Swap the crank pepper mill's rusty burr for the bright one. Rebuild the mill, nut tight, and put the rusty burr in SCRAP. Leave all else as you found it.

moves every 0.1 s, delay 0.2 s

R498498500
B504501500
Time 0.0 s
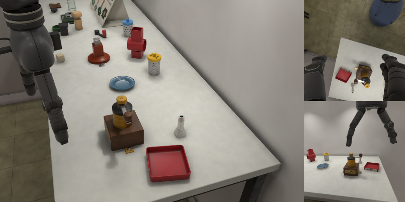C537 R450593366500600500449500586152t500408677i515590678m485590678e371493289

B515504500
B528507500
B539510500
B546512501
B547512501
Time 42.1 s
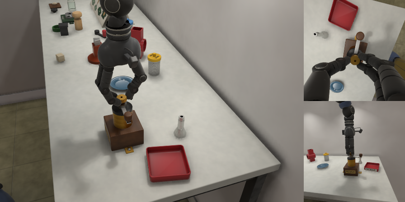C537 R483618412499600500415499448018t500478675i515520677m485518677e410491336

R497496501500450500500
R498497501501450500500
R498496501501450499500t500512495i500490496m500492497
R498496500500450499500
R498496500500450499500t500512496i500490497e495491513
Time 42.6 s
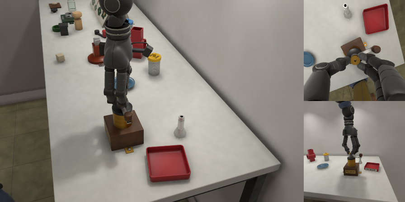C537 R483617412499600500491500400018t500479676i515520677m485519677e406484343

R498496501500450500500e499496506
R498496500500455500500e501501500
R498498500500472500500e503503499
hold
Rt500510496m500492497
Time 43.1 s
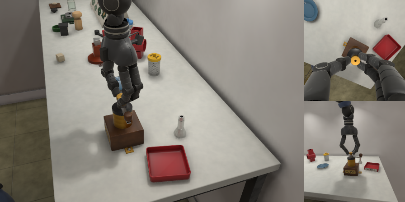C537 R483617412500600500572500431018t500479676i515521678m485519677e402480347

hold
hold
R499497500e504504496
R499494500e505507492
R499493500e506508491
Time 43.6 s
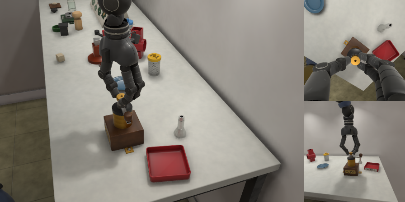C537 R483617412500600500578500438018t500479676i515520678m485519677e402480347

R498493501e506508492
R498493501e506507492
R499494500e506507493
R499495500
hold
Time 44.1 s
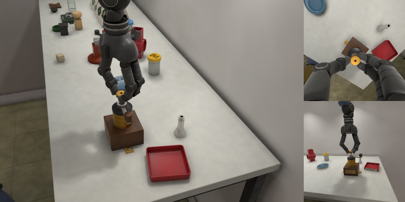C537 R483614412500600500578500438018t500479676i515520678m485519677e404483343

hold
hold
hold
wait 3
R501495500500501500500e505506497
R506493501500503500500e510510495
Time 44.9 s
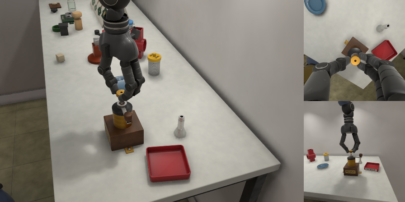C537 R483614412500600500578500438018t500479676i515520678m485519677e404483342

R516498504500507500500e521521495
R524506506500511500500e532531495
R528515506500514500500e538539495
R528518506500516499500e534535501
R524520505500517499500e526526507
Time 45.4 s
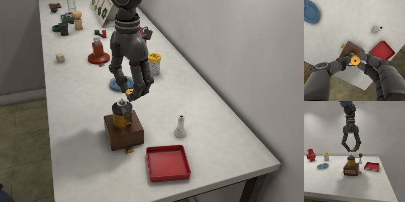C537 R491614413499600500570501428018t500479676i515520678m485519677e411491340

R520520505500518499500e522521510
R517521505500517499500e521520509
R516524504500517499500
R514527503500517499500
R511529502500517500500
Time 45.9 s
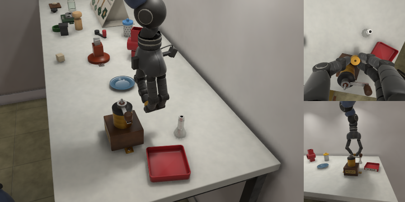C537 R503627415500600500544500410018t500479676i515520678m485519677e425504342

R509529502500516499500
R506527502501513499500
R502522501501510499500
R500515500500507499500
R499509500500504500500
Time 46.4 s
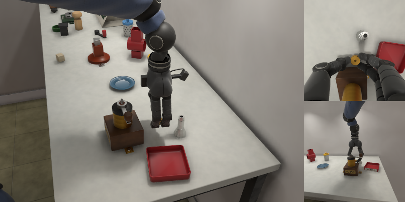C537 R509643416500600500517500401018t500479676i515520678m485519677e433514345

R499505501
hold
R499500500500500499500
hold
hold
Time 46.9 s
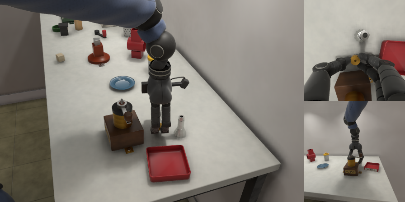C537 R509647416500600500512500401018t500479676i515520678m485519677e435517345

R498498501
hold
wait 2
R499502500
R499505500e506510500
R499507500
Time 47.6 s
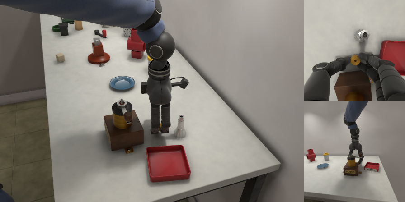C537 R509648416500600500512500401018t500479676i515520678m485519677e435517345

R499507500
R498503501
hold
hold
R499498500
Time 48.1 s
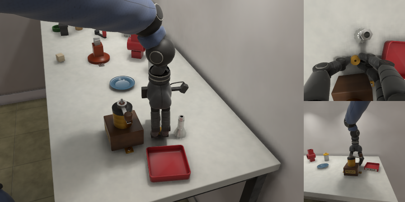C537 R509651416500600500512500401018t500479676i515520678m485519677e437520345

Rt500508497i500492497m500495499
Rt500503499i500497499m500498499
Rt500499500i500501500m500501500
Rt500498500i500502500m500502500
Rt500497500i500503500m500503500
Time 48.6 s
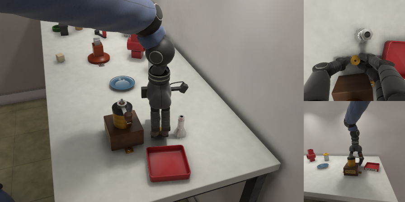C537 R509651416500600500512500401020t500478676i515521678m485520677e437520345

Rt500496500i500504500m500504500
Rt500495500i500506500m500507500
Ri500505500
Rt500497500
hold
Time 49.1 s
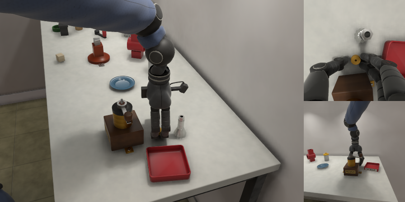C537 R509651416500600500512500401031t500472676i515527678m485526677e437520345

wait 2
R499485500500502500500t500501500i500499500
R498471500500505500500t500507498i500494498m500495499
R497457499500516500500t500502500i500498500m500499500
R494450496500527500500t500508498i500494499m500494499
R493450493500533500500t500500501i500500501m500500501e490492487
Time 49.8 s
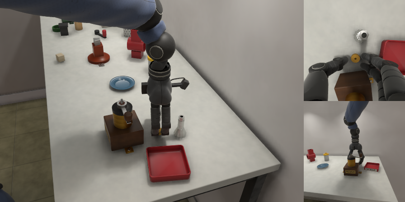C537 R510646416500600500508500400033t500472676i515527677m485527677e435517344

R490455490500534501500t500506499i500495499m500495499e491495486
R487460487500535501500t500495502i500503501m500502501e490496484
R484463484499535501500e485488486
R480467480499535501500e481485484
R477471477499534500500e478484481
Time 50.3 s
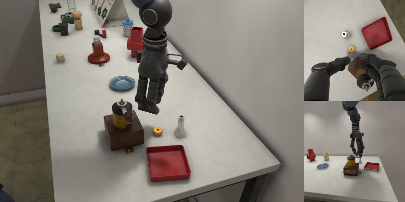C537 R505622412500600501453501412023t500477675i515523677m485523677e427511336

R475480474500532500500e477487477
R474488474500527501500e478489478
R479498478499520501500e483493484
R485504485499514501500e491499489
R491507493499508501500
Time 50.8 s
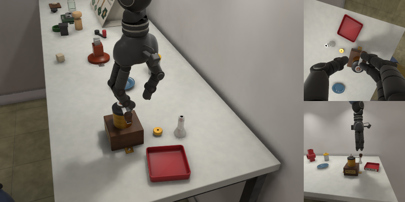C537 R494610400501600501411501453031t500472677i515526678m485526678e414503323

R495506497500505500500
R497504499
hold
hold
R499498501
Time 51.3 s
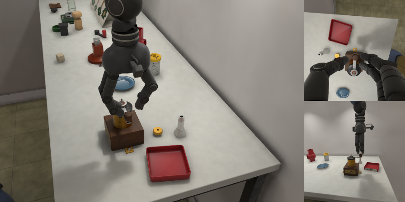C537 R489613395500600500405500468031t500472677i515526678m485526678e412504319

hold
hold
R498505500
R498512501500501500500
R499515501
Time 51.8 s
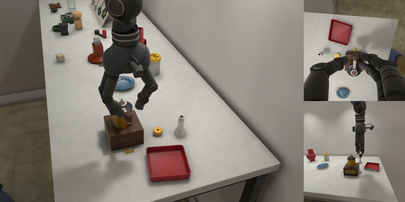C537 R489613395500600500405500468031t500472677i515526678m485526678e412504319

R499513501
R499507501
R498501500500500500500
R498498500
hold
